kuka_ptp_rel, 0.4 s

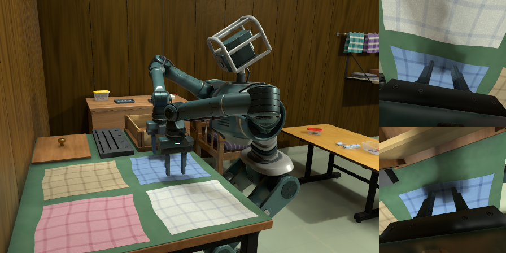R joints 121 9 -114 101 -62 68 -8, 385 16 31, 0 0 -100, -100 3 0, 42. L joints 128 53 -126 120 -73 76 -35, 389 233 28, 0 0 -100, 100 -3 0, 43. Torso joints 217. Base. Camera 684 1186 458, -33 -91 -26, -94 33 2

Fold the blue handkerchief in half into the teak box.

R: PTP_REL {A1 -0.47, A2 -0.23, A3 -0.34, A4 0.08, A5 -0.50, A6 -0.52, A7 0.28}
L: PTP_REL {A1 -0.47, A2 -0.08, A3 -0.18, A4 0.07, A5 -0.46, A6 -0.46, A7 0.18}
